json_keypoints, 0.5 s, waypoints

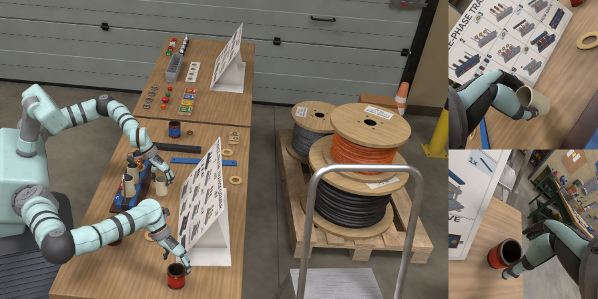R 510 -496 916, -1 0 -100, 57 -82 -1, 81, tips 13 -8 104, 18 86 105, 4 86 105. L 569 -71 910, 0 0 -100, -77 64 0, 40, tips 13 -12 105, 18 -64 105, 3 -64 105. Base. Camera 235 -1467 2085, 32 75 -58, 93 -35 6
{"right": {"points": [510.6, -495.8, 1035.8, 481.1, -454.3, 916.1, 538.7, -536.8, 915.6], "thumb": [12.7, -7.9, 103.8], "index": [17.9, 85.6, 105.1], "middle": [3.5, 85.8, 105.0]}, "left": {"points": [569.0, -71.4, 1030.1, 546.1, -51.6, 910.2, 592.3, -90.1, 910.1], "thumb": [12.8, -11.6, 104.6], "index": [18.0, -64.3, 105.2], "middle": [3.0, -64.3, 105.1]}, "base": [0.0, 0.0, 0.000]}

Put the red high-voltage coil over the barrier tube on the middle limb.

{"right": {"points": [510.7, -495.5, 997.1, 481.2, -453.9, 877.3, 538.8, -536.4, 876.8], "thumb": [12.9, -8.1, 104.0], "index": [17.8, 85.8, 105.1], "middle": [3.6, 86.2, 104.9]}, "left": {"points": [568.8, -71.5, 1030.3, 551.6, -56.5, 910.3, 586.4, -85.6, 910.2], "thumb": [13.7, -23.1, 103.4], "index": [17.6, -56.4, 104.1], "middle": [3.2, -61.1, 104.4]}}
